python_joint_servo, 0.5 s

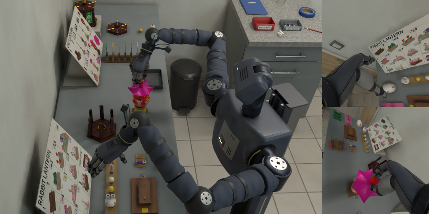R joints 73 120 -66 108 128 -71 -48, 304 -520 226, -1 0 -100, 81 58 -1, 20, tips 15 29 124, 23 63 125, 6 64 125, -10 40 58, -22 40 52. L joints 99 13 -65 80 59 -101 57, 610 20 342, 0 0 -100, -100 0 0, 96, tips 15 12 123, 21 -106 124, 4 -106 125, -13 -107 122, -28 -104 102. Torso joints 632. Base. Camera 804 872 1429, -30 -67 -68, -93 35 6
right.servo_j([1.273, 2.093, -1.146, 1.879, 2.231, -1.241, -0.844])
right.gripper.move(0.020)
right.move_thumb(0.015, 0.029, 0.124)
right.move_index(0.023, 0.063, 0.125)
right.move_middle(0.006, 0.064, 0.125)
right.move_ring(-0.010, 0.040, 0.058)
right.move_little(-0.022, 0.040, 0.052)
left.servo_j([1.721, 0.230, -1.131, 1.389, 1.031, -1.762, 0.998])
left.gripper.move(0.096)
left.move_thumb(0.015, 0.012, 0.123)
left.move_index(0.021, -0.106, 0.124)
left.move_middle(0.004, -0.106, 0.125)
left.move_ring(-0.013, -0.107, 0.122)
left.move_little(-0.028, -0.104, 0.102)
torso.move(0.632)
base.move(0.000, 0.000, 0.000)

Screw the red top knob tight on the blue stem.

right.servo_j([0.938, 2.364, -1.003, 2.221, 1.767, -0.762, 0.340])
right.gripper.move(0.005)
right.move_thumb(0.017, 0.041, 0.121)
right.move_index(0.023, 0.058, 0.124)
right.move_middle(0.006, 0.058, 0.123)
right.move_ring(-0.010, 0.041, 0.056)
right.move_little(-0.022, 0.042, 0.051)
left.servo_j([1.723, 0.229, -1.130, 1.386, 1.031, -1.762, 0.996])
torso.move(0.631)
